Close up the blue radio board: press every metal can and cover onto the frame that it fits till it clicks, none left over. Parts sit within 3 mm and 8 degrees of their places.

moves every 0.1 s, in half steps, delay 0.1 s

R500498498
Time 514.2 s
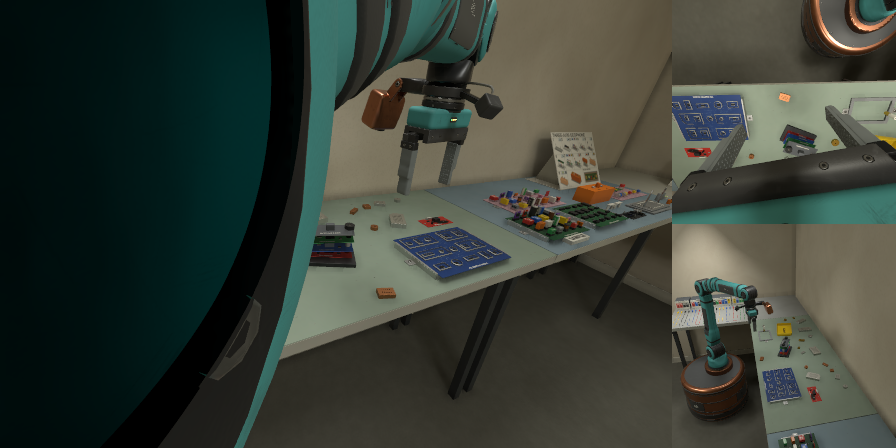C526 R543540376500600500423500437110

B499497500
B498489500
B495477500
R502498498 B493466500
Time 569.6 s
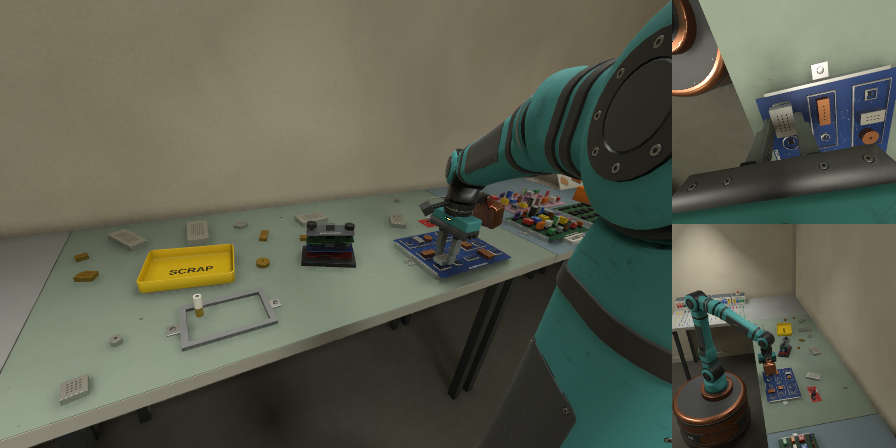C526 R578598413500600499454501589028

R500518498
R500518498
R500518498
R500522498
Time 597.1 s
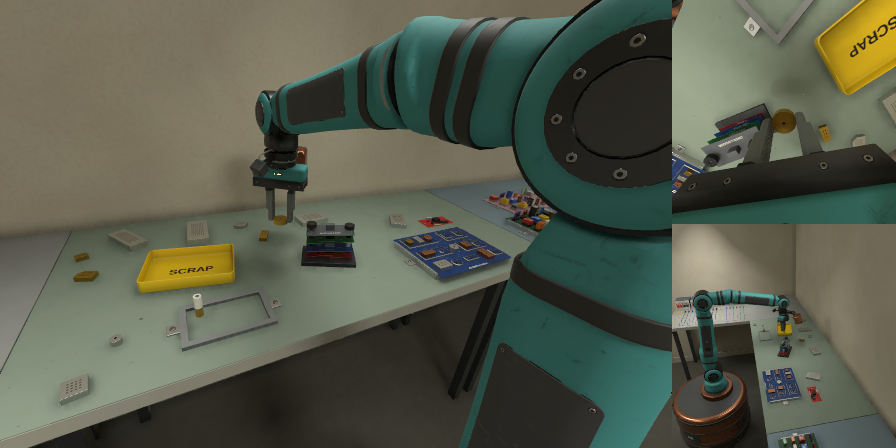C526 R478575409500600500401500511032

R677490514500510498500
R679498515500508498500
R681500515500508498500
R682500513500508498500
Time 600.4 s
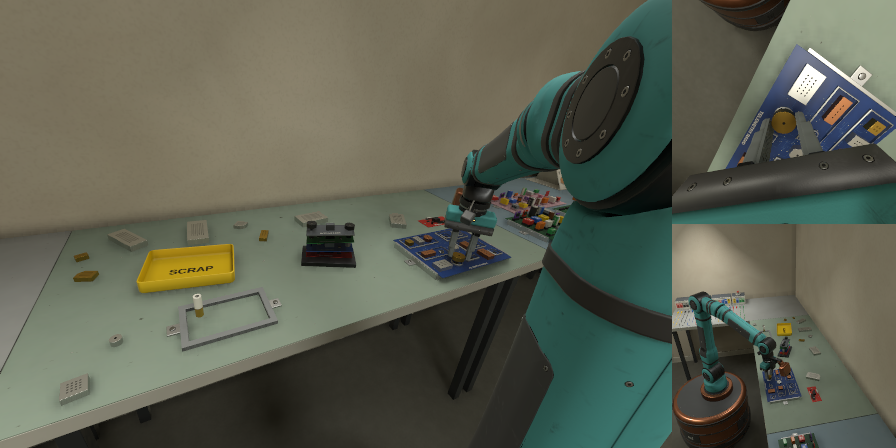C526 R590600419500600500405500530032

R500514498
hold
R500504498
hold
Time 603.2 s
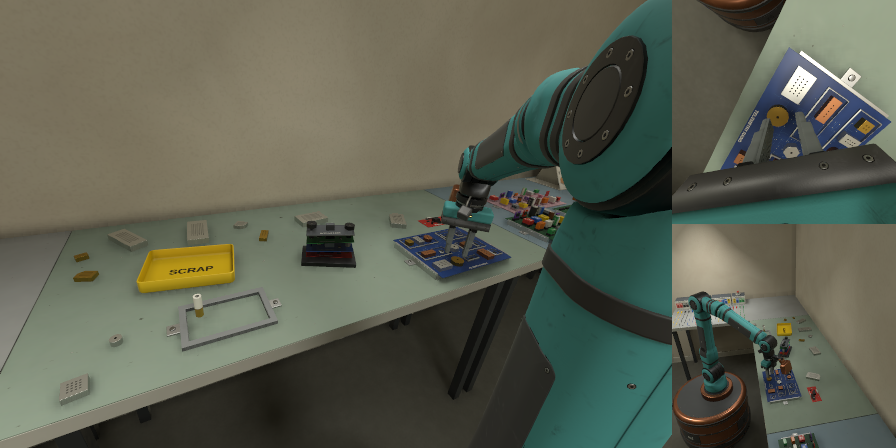C526 R584593420500600500404500529033

R341398524500486502500
R330424527500486502500
R326452528500486502500
R324474528500486502500
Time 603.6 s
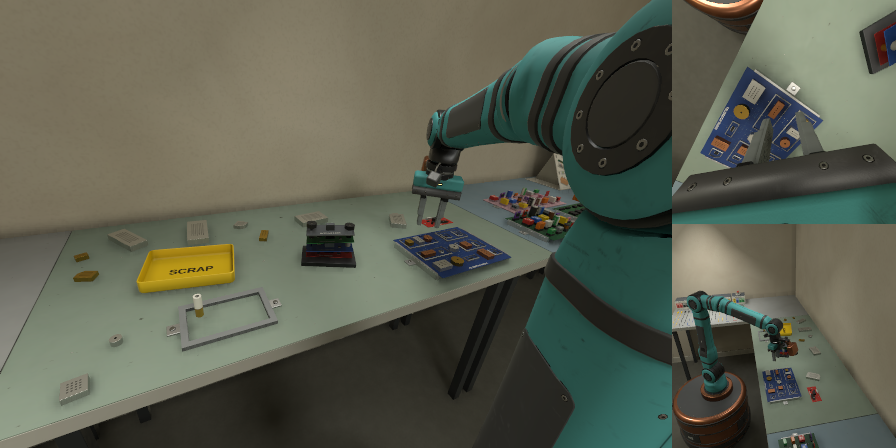C526 R563579424501600500403501522033

R322488528500486502500
R322496528500486502500
R322498528500486502500
R322498528500486502500
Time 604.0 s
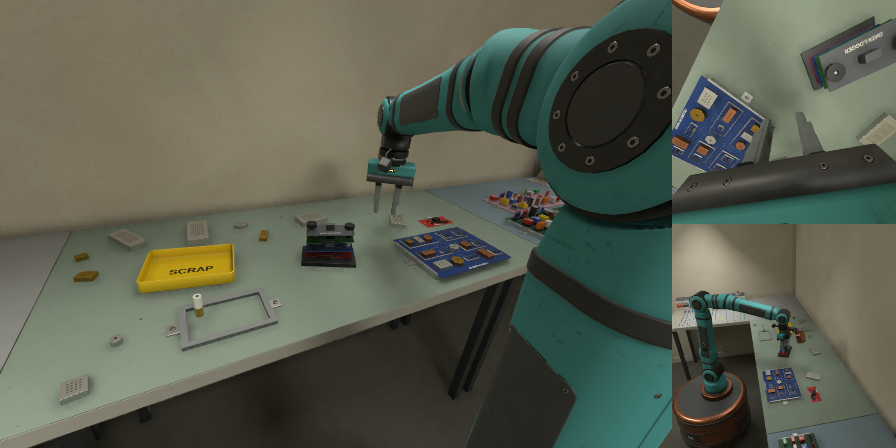C526 R531575430501600500401501514033

R322500528500484502500
R322500528500484502500
R322506528500486502500
R322526528500486502500
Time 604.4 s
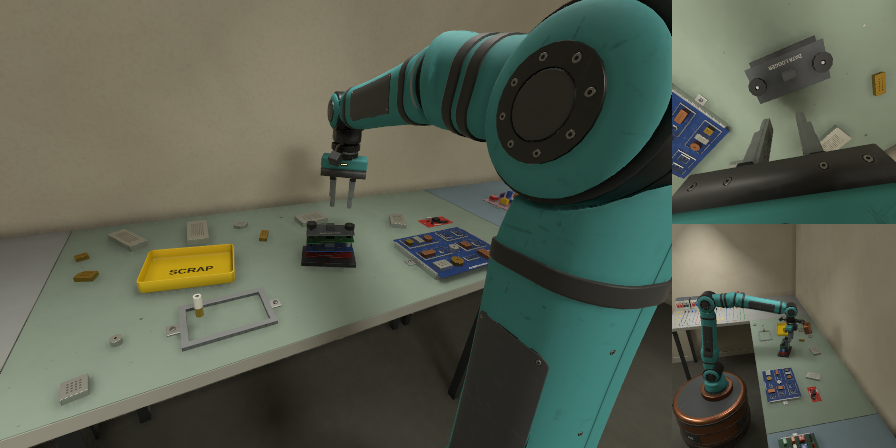C526 R506576434501600500400501506033

R322550528500486502500
R324578528500486502500
R330600527502486502500
R357608521502488502500
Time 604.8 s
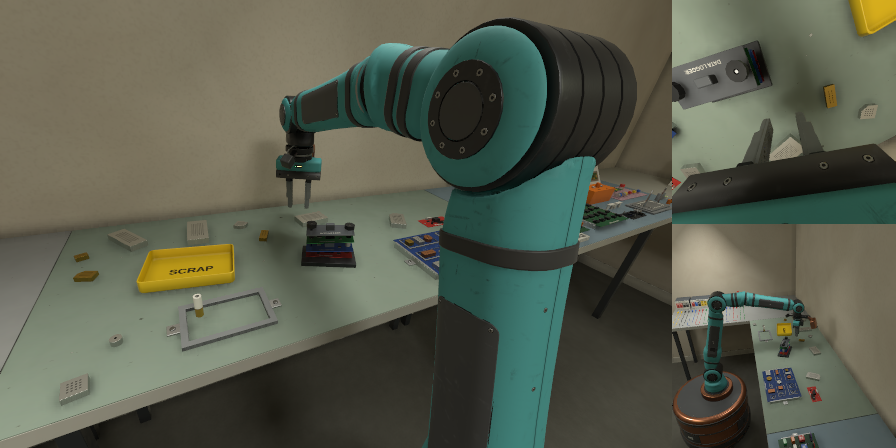C526 R475584440501600499400501497033

R390604515
R433580509500494502500
R467552505
R488526501
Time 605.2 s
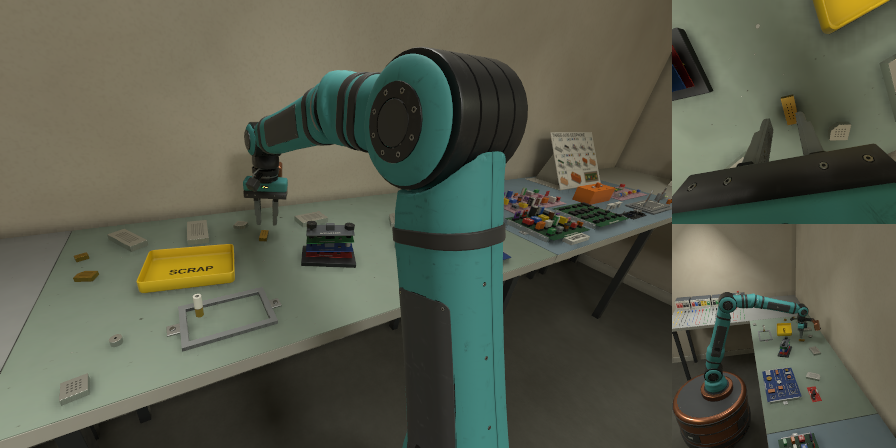C526 R458598442500600500400500493033

hold
hold
hold
hold
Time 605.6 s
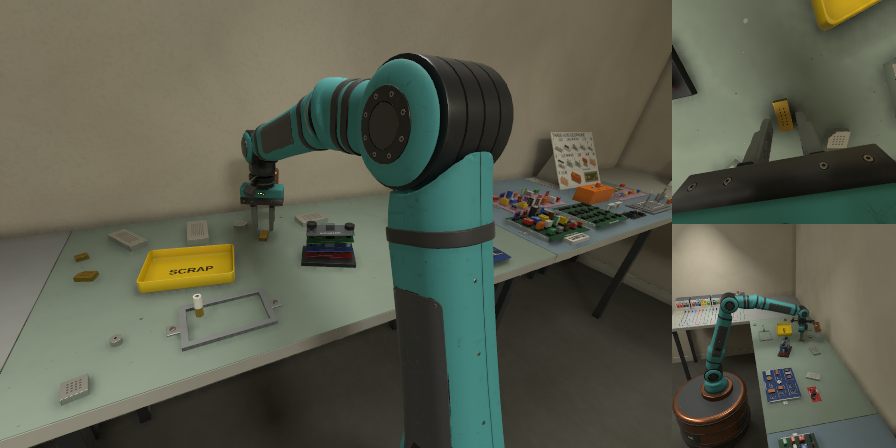C526 R457602443500600500400500492033

hold
R500512498
R502524498500502500500
R502528498
R502522500
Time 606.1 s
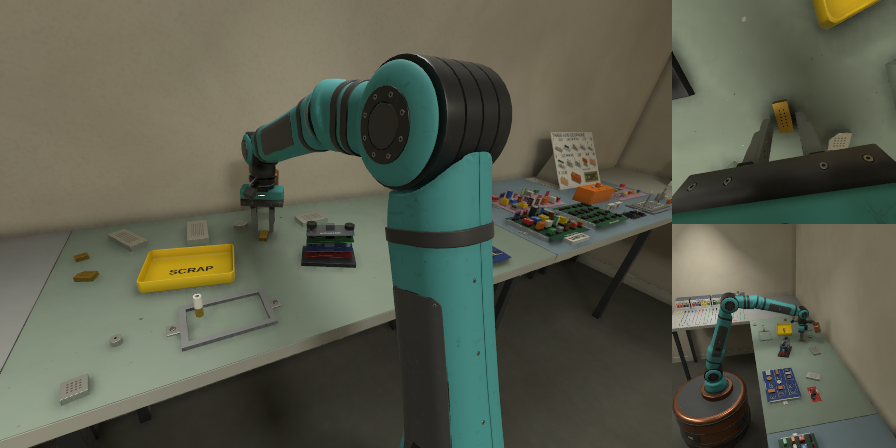C526 R457604443500600500400500492033

R500512498
hold
R500500498
R500498498502500500467
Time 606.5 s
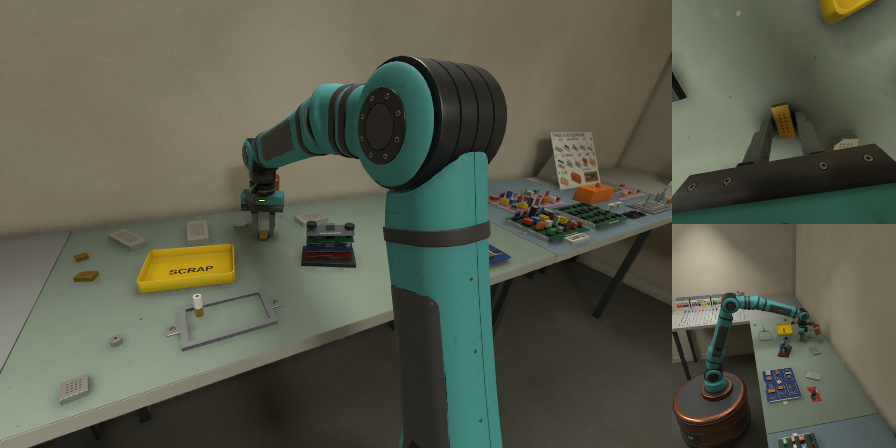C526 R457607443500600499400500493033

hold
hold
hold
hold
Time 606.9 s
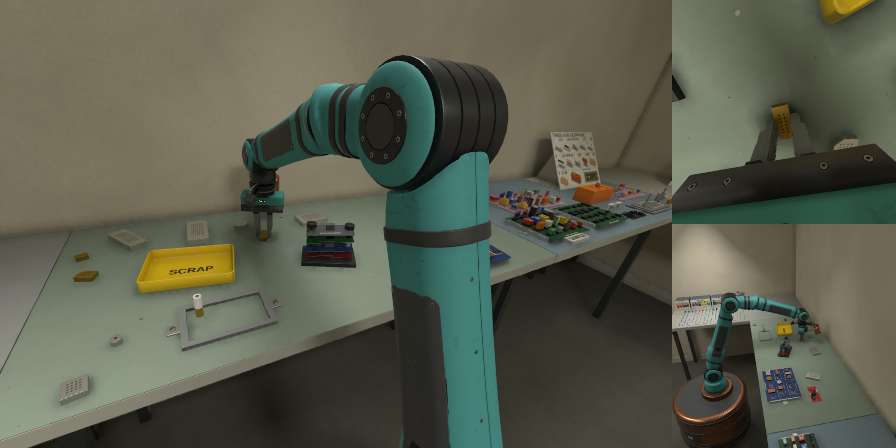C526 R457607443500600500400500493020

hold
R500490498
R502478498
R510452497500502500500
R526426497500506500500
R563400493500514500500
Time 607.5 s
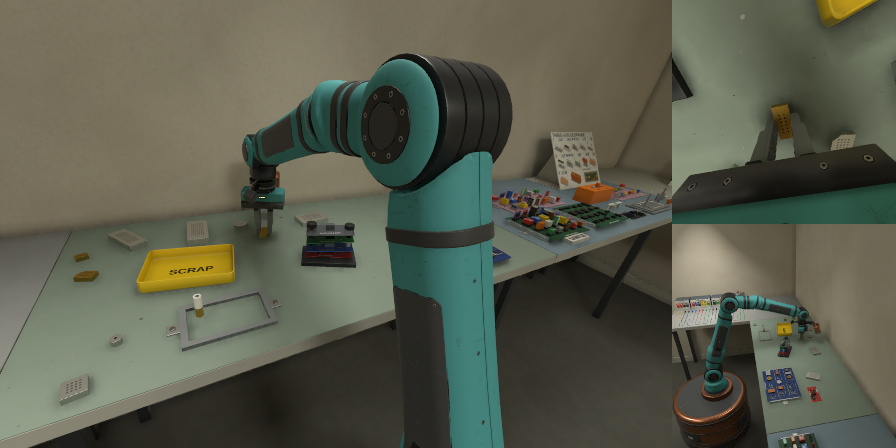C526 R458603443500600500400500493020

R602384486500522500500
R639380482500530500500
R661386481500536498500
R671410480500540498500
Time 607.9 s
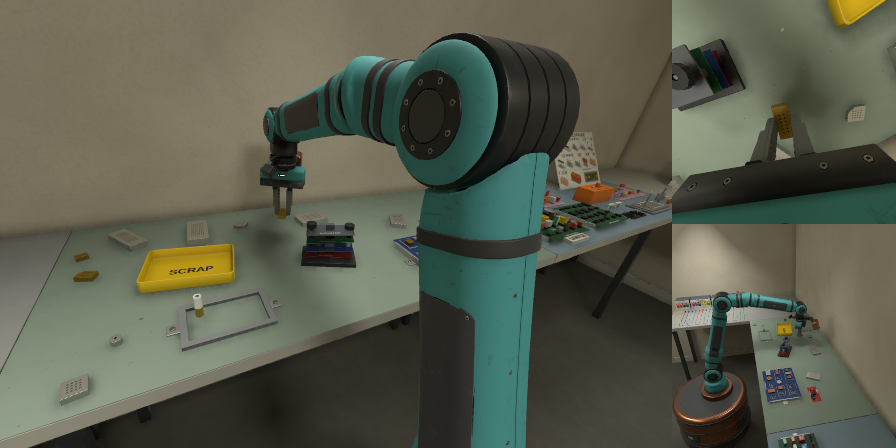C526 R477583441499600500400499509020

R675438478498540498500
R675464478498540498500
R677482478500540498500
R677494478500540498500
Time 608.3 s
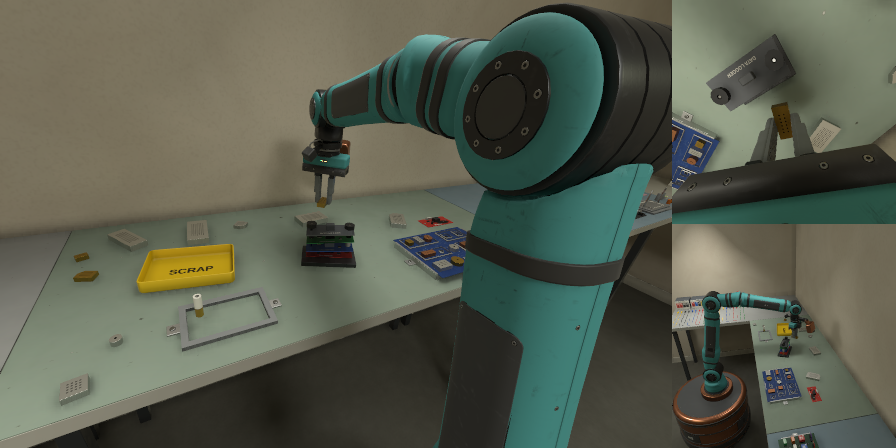C526 R505575437499600500405499531020

R677498478500540498500
R677498478500540498500
R677500478500540498500
R677498476500540498500
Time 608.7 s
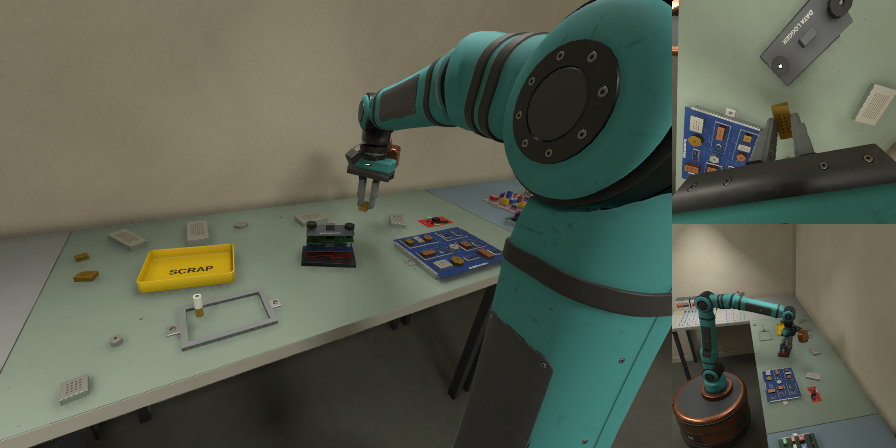C526 R530575435499600500413499549020

R677500476500540498500
R677500478500542498500
R677502478500540498500
R677514478500540496500
